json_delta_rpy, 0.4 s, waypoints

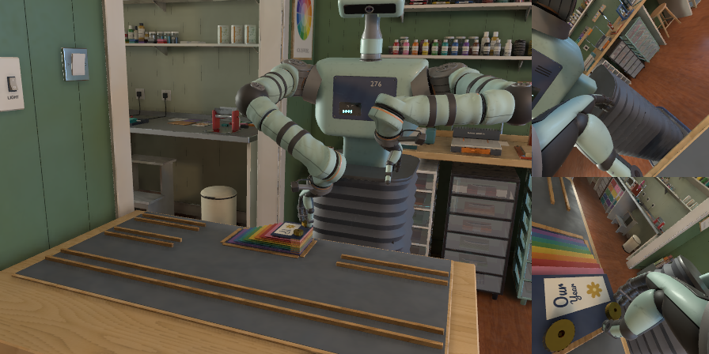R 382 -71 850, 0 0 -100, -82 -57 0, 33, tips 12 17 104, 20 62 105, 6 62 105. L 329 131 980, -2 -4 -100, 100 1 -2, 81, tips 13 25 94, 18 -104 95, 3 -104 96. Base. Camera 1516 287 1267, -89 -38 -24, -39 92 2

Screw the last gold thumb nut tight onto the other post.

{"right": {"position": {"x": 0.1, "y": 0.1, "z": 0.4}, "rotation": {"roll": -0.1, "pitch": 0.0, "yaw": -3.9}, "grip": 0.23, "thumb": {"thumb_x": 0.0, "thumb_y": 6.0, "thumb_z": 0.0}, "index": {"index_x": 0.0, "index_y": -9.2, "index_z": 0.0}, "middle": {"middle_x": 0.0, "middle_y": -7.0, "middle_z": 0.0}}, "left": {"position": {"x": 0.1, "y": -0.1, "z": 0.0}, "thumb": {"thumb_x": -0.1, "thumb_y": -0.4, "thumb_z": 0.2}, "index": {"index_x": -0.1, "index_y": -0.2, "index_z": -0.1}, "middle": {"middle_x": 0.0, "middle_y": 0.2, "middle_z": -0.2}}, "base": {"forward": -0.2, "left": 0.1, "turn_left": 0.0}}
